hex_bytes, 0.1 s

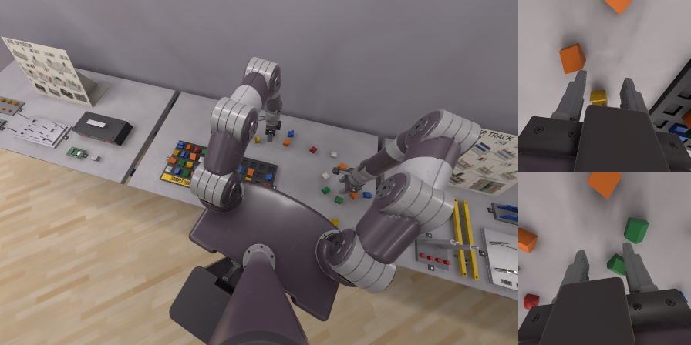R 404 809 240, 0 100 1, -17 1 -99, 48. L 59 810 531, 0 100 0, -14 0 -99, 48. Base. Camera 883, 0 93 36, 100 0 0

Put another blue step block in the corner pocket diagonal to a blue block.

8538098018028007F37C183D7D88018008008007C1800800800
